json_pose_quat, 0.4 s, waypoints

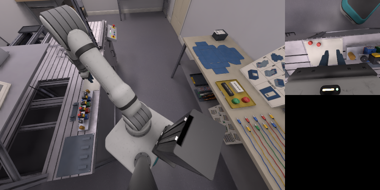R 605 -72 88, 0 1 -100, -68 73 1, 25. Base. Camera -39 96 734, 28 -40 -87, -82 -57 0
{"arm": {"position": [0.605, -0.072, 0.088], "rotation": [0.001, 0.364, -0.931, -0.005], "gripper": 0.025}, "base": [0.000, 0.000, 0.000]}

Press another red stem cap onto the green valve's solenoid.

{"arm": {"position": [0.640, -0.125, 0.048], "rotation": [0.000, 0.364, -0.931, 0.000]}}
